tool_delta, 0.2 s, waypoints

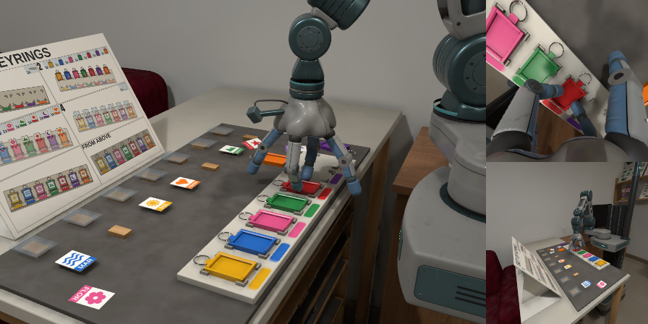R 111 392 838, 0 100 0, 44 0 90, 26, tips 0 -22 156, 101 0 154, 0 24 156, -101 0 154. Camera 1276, 0 39 92, 100 0 0

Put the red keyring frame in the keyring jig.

R500500500500500500520t500487501i518500489m500511501r481500487
